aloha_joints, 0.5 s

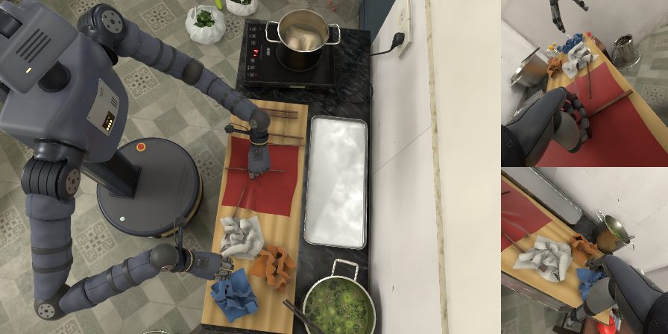R joints -1 62 -6 124 42 -68 35, 460 -350 872, 0 0 -100, 100 0 0, 96, tips 15 -12 123, 21 106 124, 4 106 125, -13 107 122, -28 104 102. L joints 38 11 -40 74 61 -71 -52, 545 -6 769, 1 -5 -100, -13 99 -5, 0, tips 18 -37 107, 19 -54 108, 7 -45 64, -10 -42 57, -22 -42 52. Torso joints 681. Base. Camera 577 -389 2007, -4 30 -95, 99 14 1
[0.660, 0.189, -0.699, 1.285, 1.071, -1.248, -0.901, 0.00, 0.018, -0.037, 0.107, 0.019, -0.054, 0.108, 0.007, -0.045, 0.064, -0.010, -0.042, 0.057, -0.022, -0.042, 0.052, -0.020, 1.083, -0.104, 2.159, 0.740, -1.195, 0.606, 1.00, 0.015, -0.012, 0.123, 0.021, 0.106, 0.124, 0.004, 0.106, 0.125, -0.013, 0.107, 0.122, -0.028, 0.104, 0.102, 0.681, 0.000, 0.000, 0.000]

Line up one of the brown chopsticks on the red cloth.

[0.639, 0.186, -0.685, 1.256, 1.097, -1.213, -0.951, 0.00, 0.018, -0.040, 0.105, 0.020, -0.050, 0.106, 0.007, -0.045, 0.064, -0.011, -0.041, 0.058, -0.021, -0.041, 0.053, -0.020, 1.083, -0.105, 2.159, 0.740, -1.195, 0.606, 1.00, 0.015, -0.012, 0.123, 0.021, 0.106, 0.124, 0.004, 0.106, 0.125, -0.013, 0.107, 0.122, -0.028, 0.104, 0.102, 0.681, 0.000, 0.000, 0.000]
